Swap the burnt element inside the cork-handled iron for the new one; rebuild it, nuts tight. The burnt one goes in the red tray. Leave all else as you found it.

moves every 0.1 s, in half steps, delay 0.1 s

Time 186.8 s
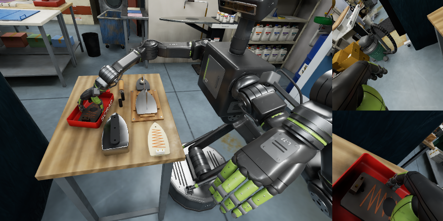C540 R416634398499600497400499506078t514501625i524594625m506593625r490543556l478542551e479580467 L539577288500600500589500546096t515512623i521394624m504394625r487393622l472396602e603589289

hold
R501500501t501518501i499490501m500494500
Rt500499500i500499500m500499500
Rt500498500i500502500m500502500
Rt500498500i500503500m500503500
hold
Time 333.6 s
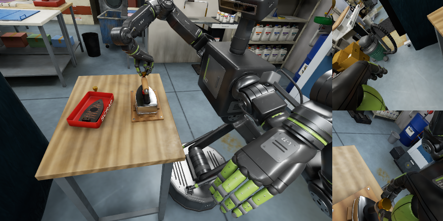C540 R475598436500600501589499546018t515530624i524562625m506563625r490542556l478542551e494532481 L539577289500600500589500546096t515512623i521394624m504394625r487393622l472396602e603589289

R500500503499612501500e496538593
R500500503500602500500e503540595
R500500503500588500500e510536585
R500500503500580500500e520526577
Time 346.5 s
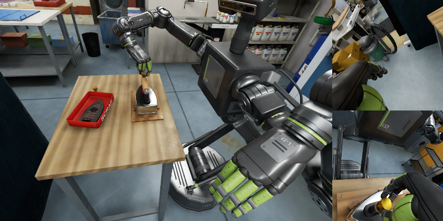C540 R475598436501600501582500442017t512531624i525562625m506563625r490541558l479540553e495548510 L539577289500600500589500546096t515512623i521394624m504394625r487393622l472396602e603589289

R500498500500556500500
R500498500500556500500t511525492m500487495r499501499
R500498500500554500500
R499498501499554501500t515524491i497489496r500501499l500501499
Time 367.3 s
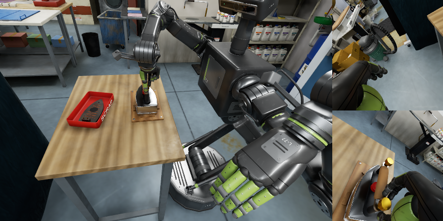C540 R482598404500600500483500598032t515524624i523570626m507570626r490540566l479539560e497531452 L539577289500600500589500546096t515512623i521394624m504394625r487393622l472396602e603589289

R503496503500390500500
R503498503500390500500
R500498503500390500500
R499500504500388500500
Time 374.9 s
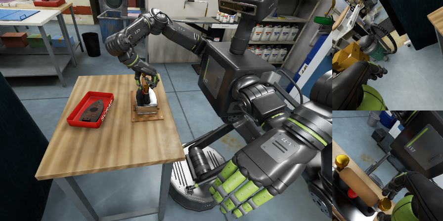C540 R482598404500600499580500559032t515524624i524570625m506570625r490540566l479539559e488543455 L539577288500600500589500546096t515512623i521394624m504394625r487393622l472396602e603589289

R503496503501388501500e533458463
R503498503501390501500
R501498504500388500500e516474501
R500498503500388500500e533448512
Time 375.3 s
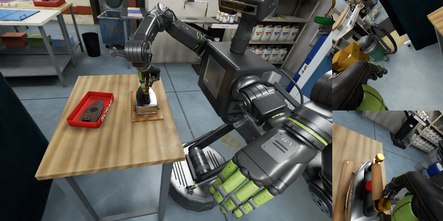C540 R482598404500600500510500599032t515524624i524570625m506570625r490540566l479539559e494536451 L539577288500600500589500546096t515512623i521394624m504394625r487393622l472396602e603589289

R501498501499390501500e544434520
R503498503500392500500
R501498504500390500500e504476559
R500498503500388500500e487498577
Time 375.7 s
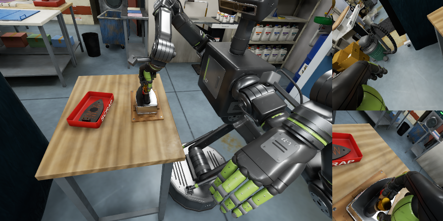C540 R482598404500600500433500574032t515524624i524570625m506570625r490540566l479539559e499526460 L539577288500600500589500546096t515512623i521394624m504394625r487393622l472396602e603589289

R500498503500390500500
R500500503500392500500
R500498503500390500500
R500498503500388500500
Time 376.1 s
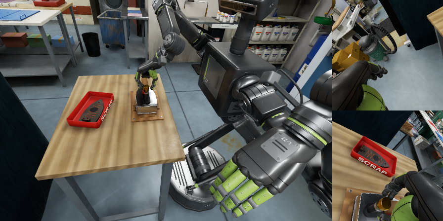C540 R482598404500600500400500501032t515524624i524570625m506570625r490540566l479539559e494531482 L539577289500600500589500546096t515512623i521394624m504394625r487393622l472396602e603589289

R500498503500392500500e490552602
R500500503500400500500
R500500503500410500500
R499498501499428499500
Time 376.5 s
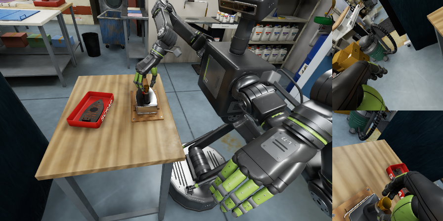C540 R482598405499600501429500430032t515524624i524570625m506570625r490540566l479539559e492543500 L539576289500600500589500546096t515512623i521394624m504394625r487393622l472396602e603589289

R497498503497450500500
R499500501499476501500
R500500503500494500500
hold
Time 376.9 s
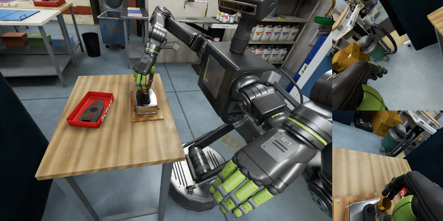C540 R482598404499600500453499412032t515524624i524570625m506570625r490540566l479539559e492548504 L539577289500600500589500546096t515512623i521394624m504394625r487393622l472396602e603589289

R500498503
Rt500510500i500495500m500495500
hold
Rt500504500i500494500m500495500
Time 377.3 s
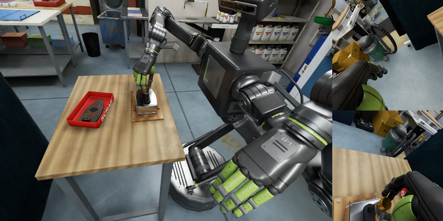C540 R482598405499600500453500412022t515530624i524566626m506567625r490540566l479539559e492548504 L539577289500600500589500546096t515512623i521394624m504394625r487393622l472396602e603589289

Rt500498500i500494500m500495500
Rt500502499i499498499m500498499
R500500503500502500500t501510497i499497498m500496498r500501498l500500499
R501500504500514500500t502517495i499494498m500495497r500500497l500500497
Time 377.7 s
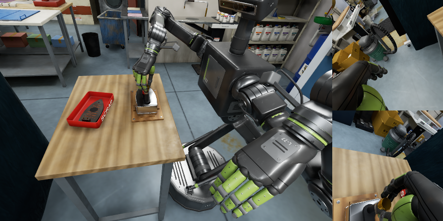C540 R482598404500600500453500412020t515529624i524564625m506565625r490540566l479539559e492548504 L539577288500600500589500546096t515512623i521394624m504394625r487393622l472396602e603589289

R500498503500536500500t502518495i499493498m500493497l501500497e505470483
R501498501500558500500i499492498r500500497
R501498501500580500500r500500497l501501497
R500498500500598500500t502515495r500500497e509438419
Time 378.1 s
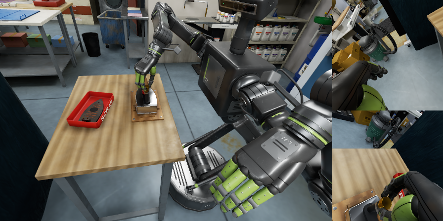C540 R482598405500600500422500438019t515531624i524565625m507565625r491540562l479539556e493540497 L539577289500600500589500546096t515512623i521394624m504394625r487393622l472396602e603589289

R500498500500608500500m499492497r500500497l500500498
R499498501500614500500r500500497l500500498e515446387
R499498501500618500500
R499498501500616500500
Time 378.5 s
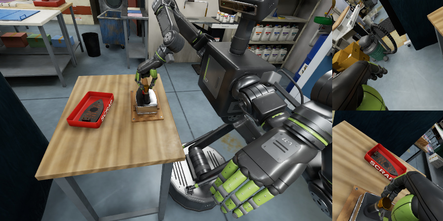C540 R482598404500600500401500517019t515531624i524564625m506564625r491540558l479540553e496528474 L539577288500600500589500546096t515512623i521394624m504394625r487393622l472396602e603589289

R499498501500616500500t502516495m500493498r499501499l500501499e515490398
R499498504500616500500
R499498504500616500500
R499498504499616499500r500501499l500501499e491530444
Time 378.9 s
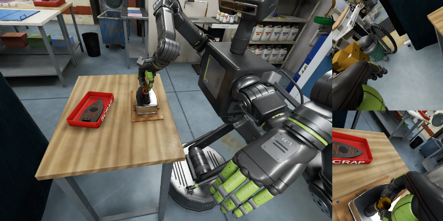C540 R482598404500600500449499586018t515531624i524564625m506564625r490541557l479541552e498529455 L539577288500600500589500546096t515512623i521394624m504394625r487393622l472396602e603589289

R499498504499616499500e470554465
R499500504500616500500
R500498506500616500500r500501499
R500498506500616500500
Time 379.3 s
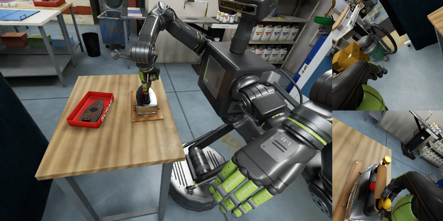C540 R482598404500600500533500594018t515530624i524564625m506564625r490542556l478542551e493538450 L539577288500600500589500546096t515512623i521394624m504394625r487393622l472396602e603589289

R500498506500616500500
R501498504499614501500
R503498506499616501500
R503498506497616500500
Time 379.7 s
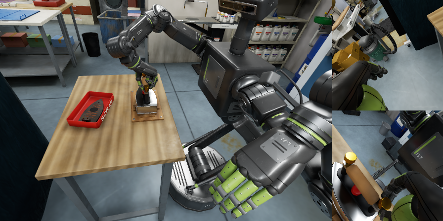C540 R481598404500600501593500536018t515530624i524564625m506564625r490542556l478542551e489540458 L539577289500600500589500546096t515512623i521394624m504394625r487393622l472396602e603589289

R503498506497618500500e494492592
R503498506497616500500
R503498503497616500500
R503498503499616501500
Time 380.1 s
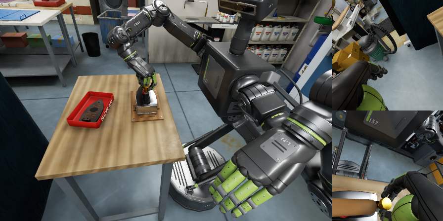C540 R481598404500600501588500452018t514530624i524564625m506564625r490542556l478542551e491536478 L539577289500600500589500546096t515512623i521394624m504394625r487393622l472396602e603589289

R503498503499618501500
R503498503499612501500
R503498503497588500500
R503498503496562501500e541462521
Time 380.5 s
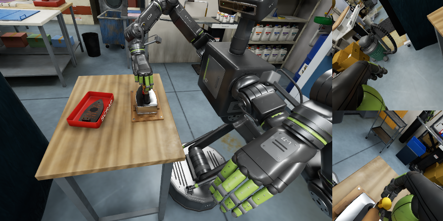C540 R482598405501600501528501404018t514531624i524564625m506564625r490542556l478542551e502525491 L539576289500600500589500546096t515512623i521394624m504394625r487393622l472396602e603589289

R503498503497532503500
hold
hold
R501498501500498500500t503512497i499495499m500495498r500501500
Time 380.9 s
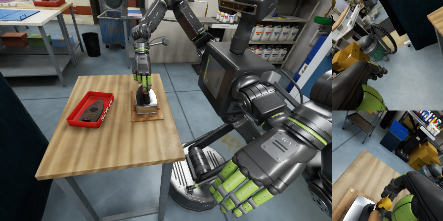C540 R482598405500600500514500401018t514531624i524564625m506564625r490542556l478542551e505522492 L539577289500600500589500546096t515512623i521394624m504394625r487393622l472396602e603589289

R501498501500494500500t501503499i500499499m500499499r500501500
R501498501500482500500t500499500i500501500m500501500r500499500
R501498501500466500500t500497500i500503500m500503500r500499500
R500498503499448501500t500495500i500505500m500506500
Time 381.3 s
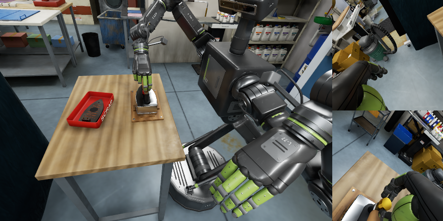C540 R482598404500600500528500404023t514528624i524565625m506566625r490542556l478542551e501526492 L539577289500600500589500546096t515512623i521394624m504394625r487393622l472396602e603589289

R500498503499432501500t500495500i500505500r500499502l501498503
R500500503501412501500m500503500r500499506l500498505
R499500501501396501500r500499505
R500500500500390500500t501500500
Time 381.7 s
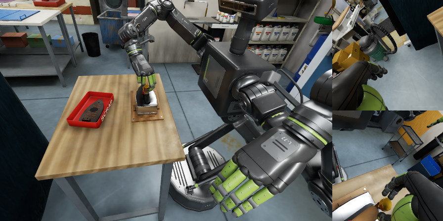C540 R482598405499600500579501439032t514523624i524570625m506571625r490541561l478539555e491536483 L539576289500600500589500546096t515512623i521394624m504394625r487393622l472396602e603589289

R501500501501390499500r500500502l500500502
R501498501503390500500e486526403
R501498501501388501500r500500502l501500502
R503498503501388501500r500500502
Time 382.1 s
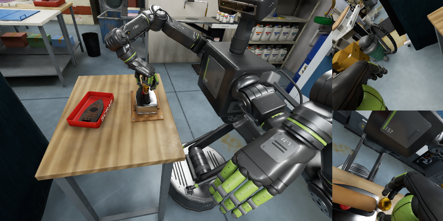C540 R482598404500600499598500517032t515524624i524570625m506571625r490540563l478539557e487543464 L539577288500600500589500546096t515512623i521394624m504394625r487393622l472396602e603589289

R503500503501388501500r500500502l500500502e512504428
R503500503501388501500r500500502e524480437
R503498503501390501500l500500501e535460450
R503496503501390501500e531460468
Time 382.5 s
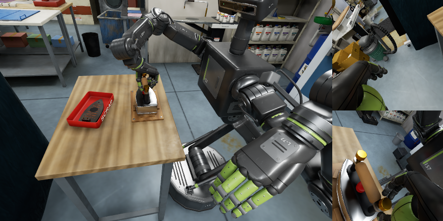C540 R482598404500600500553500585032t515524624i524570625m506571625r490540566l478539559e491540452 L539577288500600500589500546096t515512623i521394624m504394625r487393622l472396602e603589289

R501498504501390501500
R500498503500388500500e524462504
R500498503500388500500e541438512
R503498503500390500500e536442526
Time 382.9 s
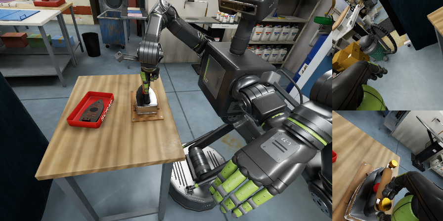C540 R482598404500600500472500596032t515524624i524570625m506571625r490540566l478539559e497531452 L539577289500600500589500546096t515512623i521394624m504394625r487393622l472396602e603589289

R503498503500390500500
R501498504500390500500
R500498503500390500500
R500498503500390500500
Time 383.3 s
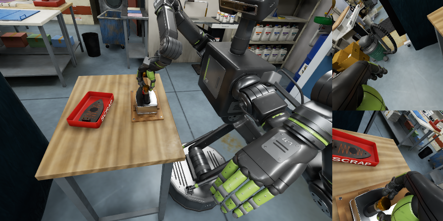C540 R482598404500600500410500544032t515524624i524570625m506571625r490540566l478539559e497527467 L539577289500600500589500546096t515512623i521394624m504394625r487393622l472396602e603589289

R500498503500390500500
R500498503500390500500
R500500503500392500500
R500500503500396500500e492554595
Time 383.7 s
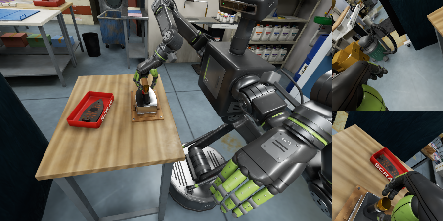C540 R482598405500600501407500464032t515524624i524570625m506571625r490540566l478539559e493535489 L539576289500600500589500546096t515512623i521394624m504394625r487393622l472396602e603589289

R500500503500400500500
R499498501499416499500
R499498501499434499500
R499498501500460500500
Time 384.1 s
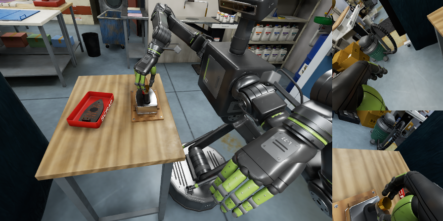C540 R482598405500600500447500416032t515524624i524570625m506571625r490540566l478539559e492546503 L539576289500600500589500546096t515512623i521394624m504394625r487393622l472396602e603589289

R499500501500484500500
hold
R500498503
Rt500502500i499498500m500498500
Rt500505500i499495500m500495500
